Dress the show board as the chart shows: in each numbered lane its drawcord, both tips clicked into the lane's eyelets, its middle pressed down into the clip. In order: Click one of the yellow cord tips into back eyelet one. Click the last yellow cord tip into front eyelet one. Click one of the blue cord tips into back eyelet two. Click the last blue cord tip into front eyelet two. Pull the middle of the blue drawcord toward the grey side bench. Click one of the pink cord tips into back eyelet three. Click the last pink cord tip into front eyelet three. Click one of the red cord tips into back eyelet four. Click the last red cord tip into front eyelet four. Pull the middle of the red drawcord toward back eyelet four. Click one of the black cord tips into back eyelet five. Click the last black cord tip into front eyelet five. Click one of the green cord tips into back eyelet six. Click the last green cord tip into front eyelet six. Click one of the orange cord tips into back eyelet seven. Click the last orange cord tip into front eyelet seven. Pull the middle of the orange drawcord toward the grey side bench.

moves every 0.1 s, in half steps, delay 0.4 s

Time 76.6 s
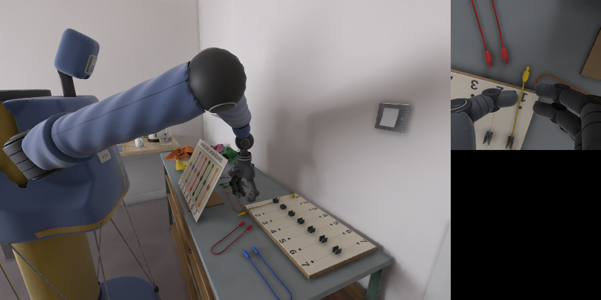C517 R518624454501600500444500583022t500477659i515522660m485522660e492499355

R498486501
R498476501500502500500
R498482500504508501500
R497498497505512503500
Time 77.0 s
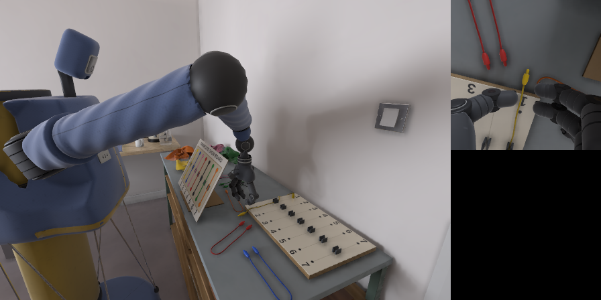C517 R517626454500600500444500583022t500477659i515522660m485522660e492500355

R497512495505512503500
R498514500505510503500
R498510501
hold
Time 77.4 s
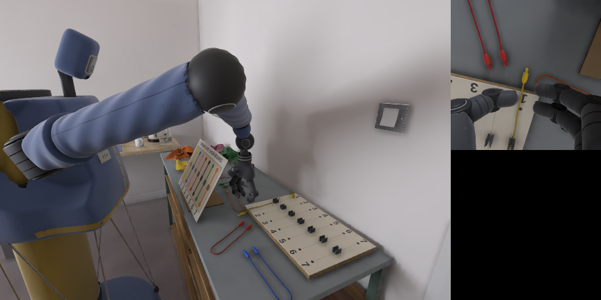C517 R517623454499600502447498585022t500477659i515522660m485522660e491499353

hold
hold
R498512501500496500500
R497528503500492500500
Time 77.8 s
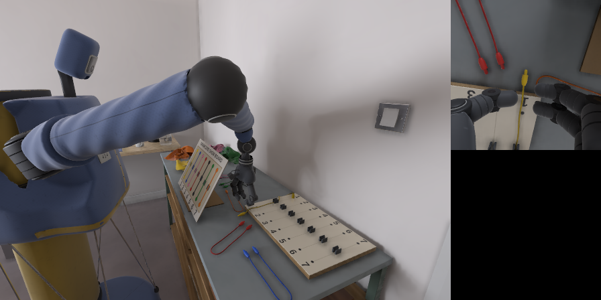C517 R517626453497600505452495588022t500477659i515522660m485522660e492503350

R499546504500490500500e512526511
R499554504500488500500
R497554503500490500500
R497546503500494498500
R500534502
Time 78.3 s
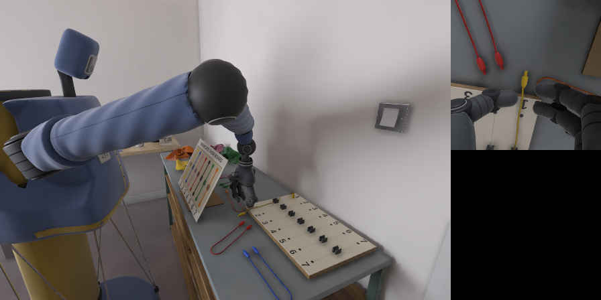C517 R517629453497600505450495586022t500477659i515522660m485522660e492505350

R498524501
R498510501
R498502501500498500500
R498500501
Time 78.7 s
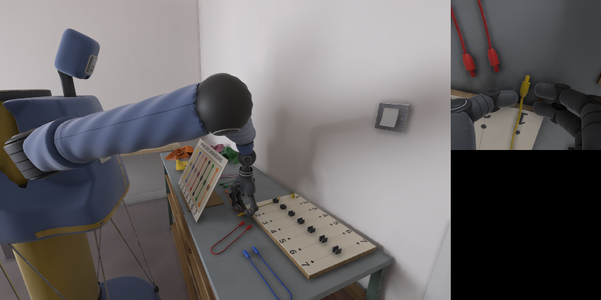C517 R517640454497600504444495583022t500477659i515522660m485522660e495511353

hold
Rt500503500i500496500m500496500
Rt500504500i500495500m500495500
Rt500504500i500495500m500495500
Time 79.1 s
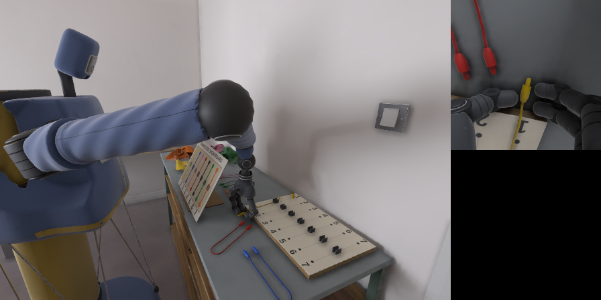C517 R517643454497600504443495582022t500477658i515522660m485522660e495513353

Rt500503501i500495500m500495500
Rt500503501i500495500m500495500
Ri500495500m500495500
Rt500504500i500495500m500495500
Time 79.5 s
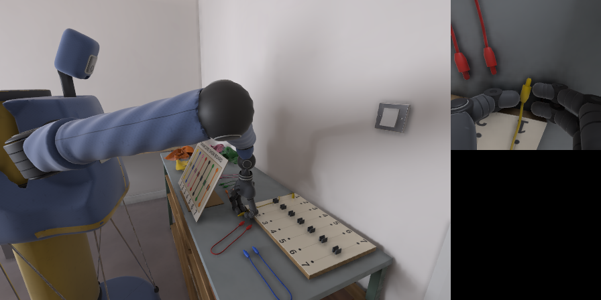C517 R517643454497600504443495582015t500480658i515518660m485518660e496513353

Rt500499500i500498500m500495500
Ri500501500m500495500
Rm500494499
Rm500494499
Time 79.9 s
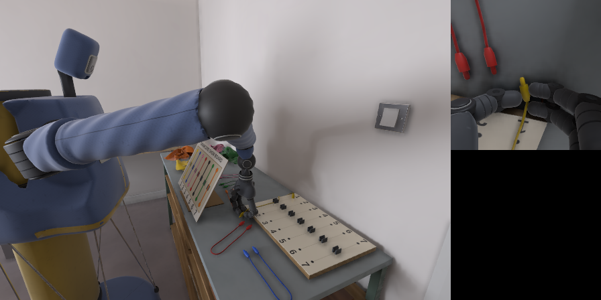C517 R517643454497600504443495582007t500483659i515513660m485513660e496513353

Rt500500501i500499499m500497499
Rt500503500i500497499
Ri500496499
R498498501t500503499m500499499
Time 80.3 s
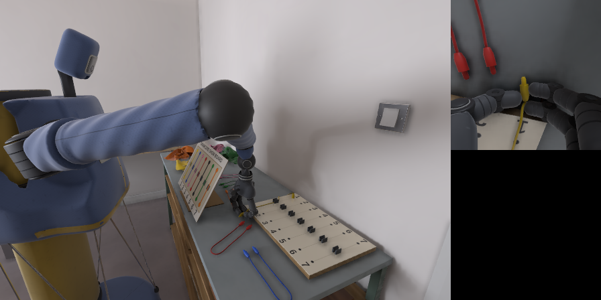C517 R517643454497600504443495582005t500482658i515513661m485507660e496513353

R498492501t500503499
R498484501
R498476501e496484501
R498470501i500496498m500498499
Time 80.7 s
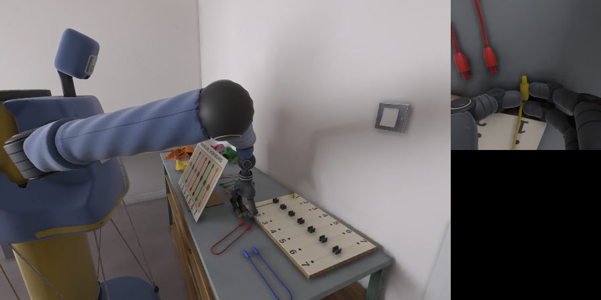C517 R517643454497600504443495582003t500484658i515512661m485506660e496513353

R499462504
R498458501
R498462501
R498470501
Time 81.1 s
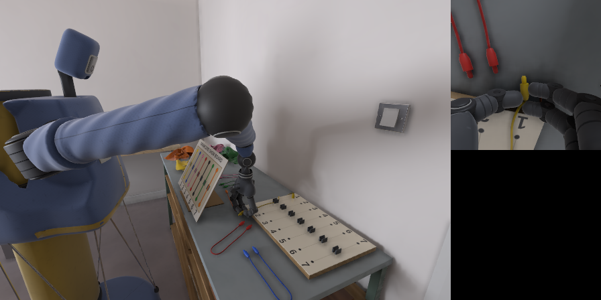C517 R517640454497600504443495582002t500484658i515512661m485506660e495512353

R498482501
hold
hold
hold
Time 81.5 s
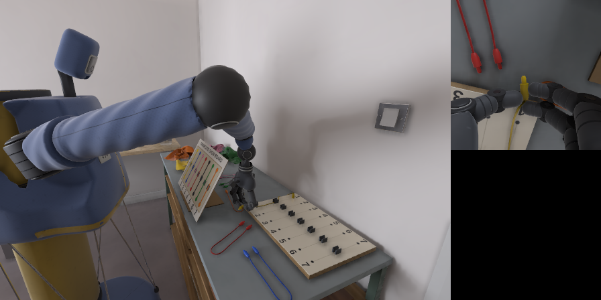C517 R517633454497600505443495582002t500484658i515512661m485505660e493507352

hold
R496494507501492502500
R494488515505484503500
R494482525510472509500
R493476531514464511500e500500500
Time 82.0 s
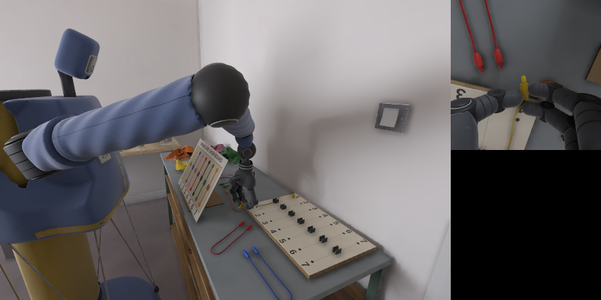C517 R517632454497600504443495582002t500484658i515512661m485505660e493506351

R496476536516458512500e501498506
R497478538517454508500e502500509
R501482539520454503500e503506505
R505486540523454497500e502510492
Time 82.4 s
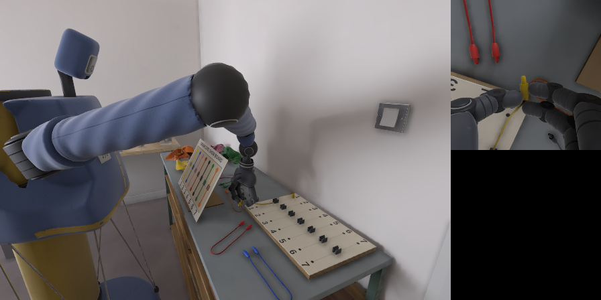C517 R516629457491599509432488572002t500484658i515512661m485505660e493506351

R512494538530454493500e499520477
R515498539536454488500
R517500539538454488500
R519500540539456491500
